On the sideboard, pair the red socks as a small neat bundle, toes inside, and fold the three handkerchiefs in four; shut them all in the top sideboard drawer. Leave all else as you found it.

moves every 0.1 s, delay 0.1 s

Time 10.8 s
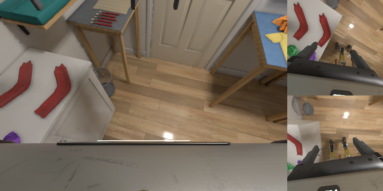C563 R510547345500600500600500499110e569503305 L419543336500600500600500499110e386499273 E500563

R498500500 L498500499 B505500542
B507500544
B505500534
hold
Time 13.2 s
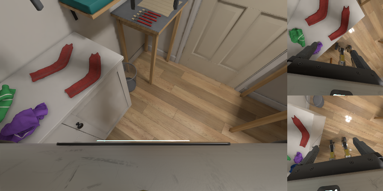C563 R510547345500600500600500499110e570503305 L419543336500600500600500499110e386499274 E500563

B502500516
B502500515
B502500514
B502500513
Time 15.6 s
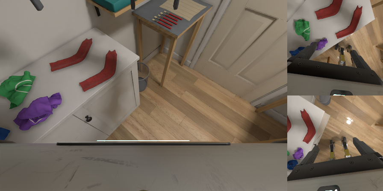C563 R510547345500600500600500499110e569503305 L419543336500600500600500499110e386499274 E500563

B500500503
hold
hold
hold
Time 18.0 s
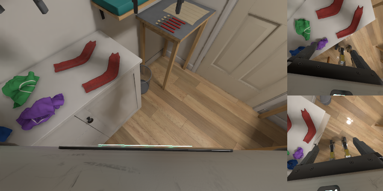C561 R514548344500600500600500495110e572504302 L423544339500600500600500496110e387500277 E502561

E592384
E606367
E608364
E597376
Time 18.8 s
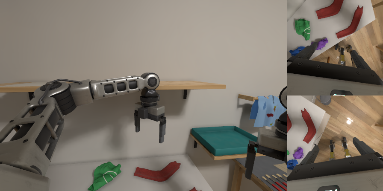C510 R582568303500600500574500433110e600524234 L509564358500600500574500433110e442520332 E542510

hold
hold
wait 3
R500503500 L500503500
R500509500e500509500 L500509500e500509500
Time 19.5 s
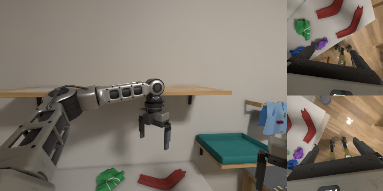C509 R583568302500600500573500431110e600524232 L511564357500600500573500431110e444520334 E543509

R500516500e500516500 L500516500e500517500
R500521500e500521500 L500521500e500521500
R500525500e501523500 L500525500e499522500
R500525500e501523500 L500525500e499523500
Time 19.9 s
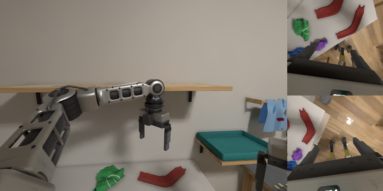C509 R583569302500600500573500431110e600525232 L511565357500600500573500431110e444520334 E543509

R500522500e500521500 L500522501e500522500
R500522500e500521500 L500522500e500521500
R500520500e500521500 L500520500e500520500
R500520500e500521500 L500520500e500520500
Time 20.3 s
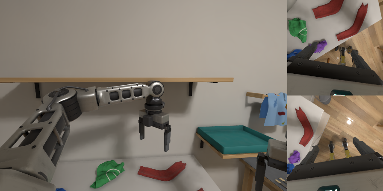C509 R583570302500600500573500431110e601525232 L511566357500600500573500431110e444521334 E543509

R500520500e500520500 L500520500e500521500
R500520500e500520500 L500520500e500521500
R500519500e500520500 L500519500e500520500
R500519500e500520500 L500519500e500520500
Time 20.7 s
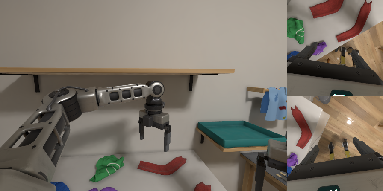C509 R583570302500600500573500431110e601525232 L511566357500600500573500431110e444521334 E543509

R500520500e500520500 L500520500e500520500
R500520500e500520500 L500520500e500520500
R500518500e500519500 L500518500e500519499
R500513500e499517500 L500513500e501517499
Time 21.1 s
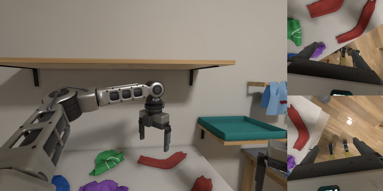C509 R583570302500600500573500431110e601525232 L511566357500600500573500431110e444521334 E543509

R500506500 L500507500
hold
hold
hold
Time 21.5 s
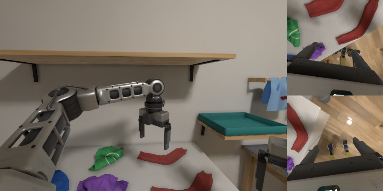C509 R583568302500600500573500431110e600524232 L511564357500600500573500431110e444520334 E543509

hold
L500500500
E489512
E465538
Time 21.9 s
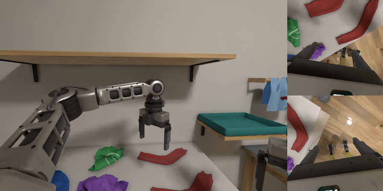C509 R583568302500600500573500431110e600525233 L511564357500600500573500431110e444520334 E543509

E432572
E403603
E385623
E382626
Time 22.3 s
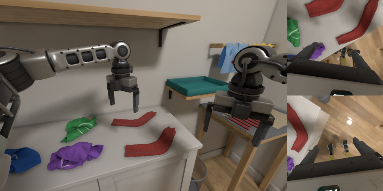C526 R558561322500600500589500455110e594517260 L473557355500600500589500455110e416513313 E526526

E396611
E424580
hold
hold
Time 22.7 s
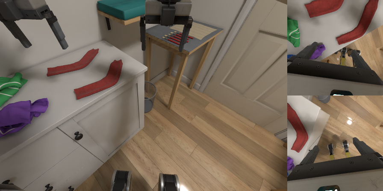C552 R514551341500600500600500495110e572507300 L423547337500600500600500495110e387503275 E502552

hold
hold
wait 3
B500500502
B501500509
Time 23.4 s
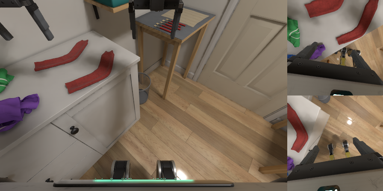C554 R510550342500600500600500499110e569506303 L419546334500600500600500499110e386502271 E500554

B503500519
B505500531
R499501500 L499501500 B506500542
L499500499 B508500551
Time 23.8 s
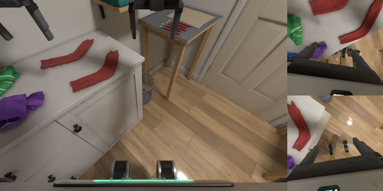C554 R510550342500600500600500499110e569506303 L419546334500600500600500499110e386502271 E500554

R499500500 L499500499 B509501559
R499500500 L499500500 B510501566
B510501572
B511501576
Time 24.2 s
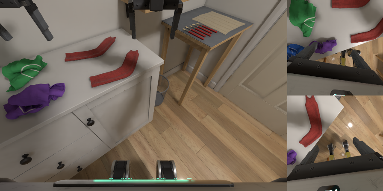C554 R509550342500600500600500499110e569506303 L419546334500600500600500499110e385502271 E500554

B512501578
B512500580
B512500580
L500500499 B511501577
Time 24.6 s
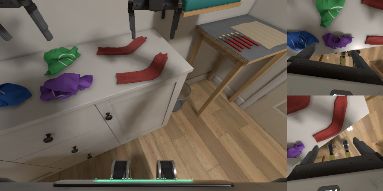C554 R509550342500600500600500499110e569506303 L419546334500600500600500499110e386502271 E500554

B511501573
B510501569
R500500500 B509501562
B508501554
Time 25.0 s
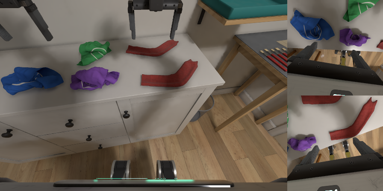C554 R509550342500600500600500499110e569506303 L419546334500600500600500499110e385502271 E500554

B507500545
R501500500 L501500501 B505500536
B503500525
R501500500 B502500514
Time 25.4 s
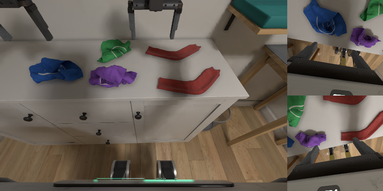C554 R509550342500600500600500499110e569506303 L419546334500600500600500499110e386502271 E500554

R502500500 L501500500 B504500504
B514500500
L501500501 B526500499
B531500500
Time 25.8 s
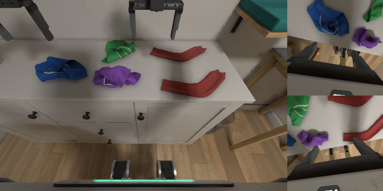C554 R510550342500600500600500499110e569507304 L419546334500600500600500499110e386502272 E500554

B524500500
hold
hold
hold
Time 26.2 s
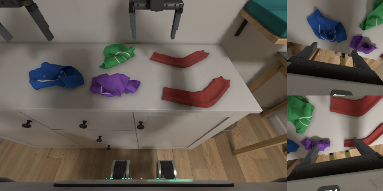C555 R510550342500600500600500499110e569506303 L419546334500600500600500499110e386502271 E500554

hold
hold
hold
hold
R499500500
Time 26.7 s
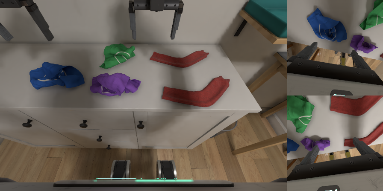C554 R510550342500600500600500499110e569506303 L419546334500600500600500499110e386502271 E500554

R498501498499501502500
R495501496498502504500
R492501495497504507500e505500499
R489500492495506509500e505500499
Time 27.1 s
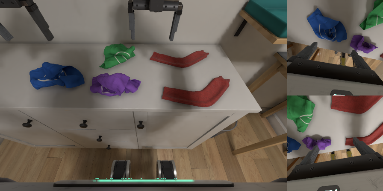C554 R508551341496600498600504497110e570507303 L419546334500600500600500499110e386502271 E500554

R486500490494507511500e507502499
R483499488492508513500e509504499
R480496486490511515500e510504499
R478493484488513517500e512504498
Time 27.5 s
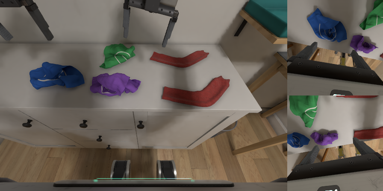C554 R502550337478597490597520484110e573508303 L419546334500600500600500499110e386502271 E500554

R476489483485515519500e513505498
R476484483482516520500e515506497
R476478483479518521500e515506497
R476472485476520521500e516507496
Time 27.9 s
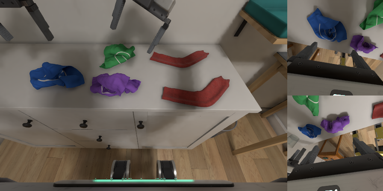C554 R492545329448582477581539456110e578510302 L419546334500600500600500499110e386502271 E500554

R478466488472522521500e516507496
R482461492469523521500e518508495
R486457497465524521500e519508494
R491454504461524521500e519508493
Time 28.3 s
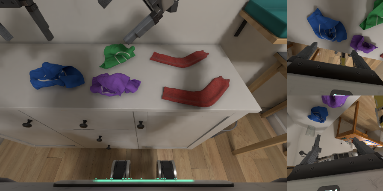C554 R483529325418550472548532418110e585512300 L419546334500600500600500499110e386502271 E500554

R498453512457524521500e520510492
R505454519454523521500e520509491
R512457526450522521500e520509490
R518463533447521520500e520510489
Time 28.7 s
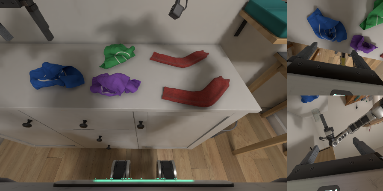C554 R483510331401506487512480403110e594516296 L419546334500600500600500499110e386502271 E500554

R525472538445520520500e519510489
R531484541443519520500e520509487
R535496542442518520500
R538509541441517520500
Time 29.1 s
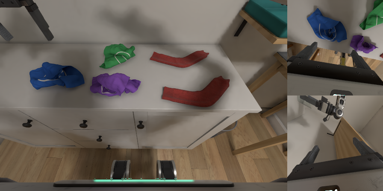C554 R494500347405480524505415447110e602519291 L419546334500600500600500499110e386502271 E500554

R540521537440516520500
R541534531439516519500
R541546523439516518500e518504482
R541555513440518517500e517506482
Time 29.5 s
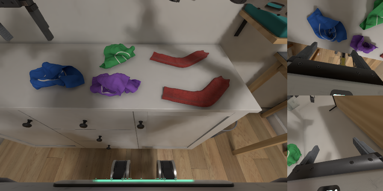C554 R512511362421493561530409528110e610522284 L419546334500600500600500499110e386502271 E500554

R539561502443519513500e516505482
R538560493448519508500e513502484 Le501499500
R536556485454518503500
R536551480460517499500
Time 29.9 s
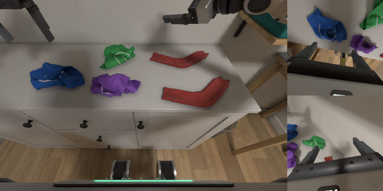C554 R529536361438535570558461572110e617525277 L419547334500600500600500499110e386502271 E500554

R536543477466516496500
R535538475470515494500
R535532474474514492500
R534527473476513491500
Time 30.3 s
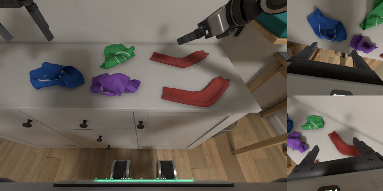C554 R544554351456570557574493567110e620524271 L419546334500600500600500499110e386502271 E500554

R533522472479511490500
R531517473481510490500
R529513474483510491500
R526511475484509492500
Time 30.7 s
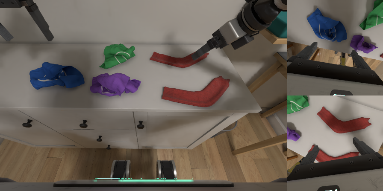C554 R557563339474589538584501555110e622522268 L419546334500600500600500499110e386502271 E500554

R523508477486508492500
R520505479488507493500
R517504481490505494500
R515503484492504495500
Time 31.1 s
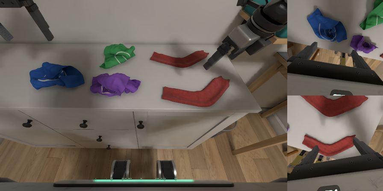C554 R567566329487597522590502544110e623522266 L419546334500600500600500499110e386502271 E500554

R512501487493504495500
R508500490495503496500
R505500494497502498500
hold
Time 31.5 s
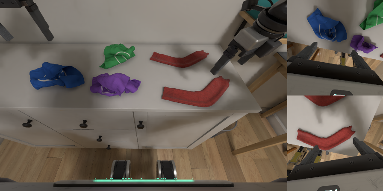C554 R571566324494599514592500540110e624521264 L419546334500600500600500499110e386502271 E500554

hold
hold
R500502507500499500496 L515503504501502500496
R500504514500499500491 L531506509503503500491
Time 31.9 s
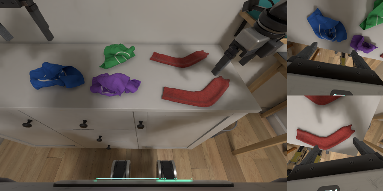C554 R572566324494599513592500539108e624521264 L419546334500600500600500499110e386502271 E500554

R500505517500499500500 L538508511503504500500
R500504517501499500496 L537508510503504499496
R500504517501499500500 L536508510503504499500
R499504517500498500495 L537508511503504499495
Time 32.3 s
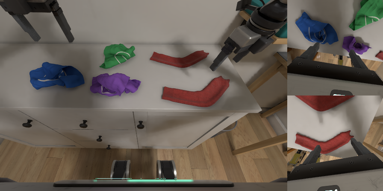C554 R572568331494599514591500541097e622522268 L435550338501600505600500493097e391500277 E500554

R499504517 L537508511503504499500
R500504517501499501496 L536508511503504499496e520495517
R500504516501499501500 L536507511504504499500
R500504516501499500495 L537507510504504500495
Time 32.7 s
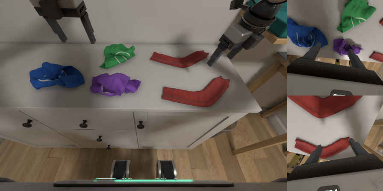C554 R572570338493599514590500543088e619522273 L451553343502600509599499487088e399499285 E500554

R499503517501498500500 L537508510503504500500
R500503517501498500496 L537507511503504499496
R500504517 L536507511503504499500
R500504517501499500495 L536508510504504499495e526499514
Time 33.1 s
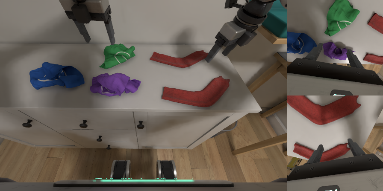C554 R572571345493599514589500545079e616523277 L467556347503599513598500481079e409499293 E500554

R499504517 L536508510504504499500e527499513
R500504516501499500496 L537507510503504499496e528501513
R499504516 L536508511503504499500
R500504517500498501495 L536509511503504499495
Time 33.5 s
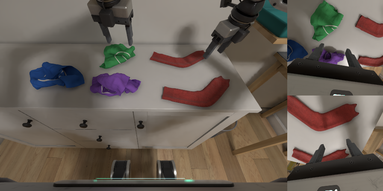C554 R572573353492599515589500546070e613523282 L483560352505598518597500475070e421499298 E500554

R500506516 L533513512504503499500
R499509515501499500495 L529517513504503499495
R498511515502499500500 L527520514504503499500
R499511515501499500495 L526520515504503499495
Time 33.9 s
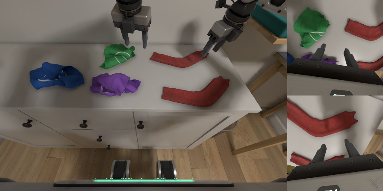C554 R571576359491598515588500548060e609525286 L496566357507597522596500471060e432503303 E500554

R500511515501499500500 L527520514504503499500e525512506
R499510515501499501495 L527520514504503498495e525513505
R499510515501499501500 L527520514504502498500e527515505
R499511515501499500495 L526521515504502498495
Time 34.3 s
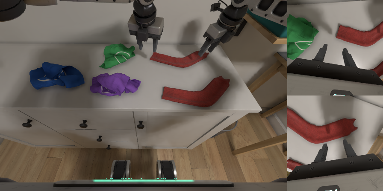C554 R571581366490598516587501549050e605527290 L508574363510596527594500467050e443509306 E500554

R499511515501499500500 L527520515504503499500
R499510515501499500495 L527520514504503499495
R499510515501499500500 L527520514504503498500
R499510514501499500500 L525519513504503498500
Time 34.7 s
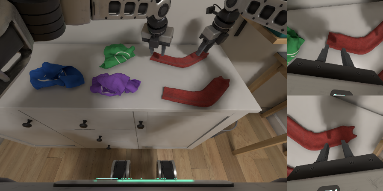C554 R571585372490598517586500551040e599529294 L520583369513594532593500463040e456518307 E500554

R499506508 L516511508
L506503503
R500500500500500500500
hold
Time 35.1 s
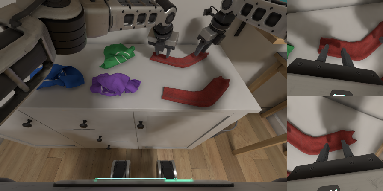C554 R570588375490598518586500551040e596531296 L525587372515593534592500461040e464524306 E500554

hold
R500503500 L499504500
R500507500 L500507500
R500509500 L500509500
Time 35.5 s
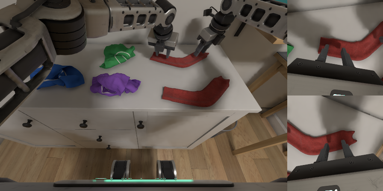C554 R570589375489598518586500551040e595531296 L525588372515593534592500461040e464524306 E500554

R500508500 L500508500
R500508500 L500507500
R500508500 L500507500
R500505500
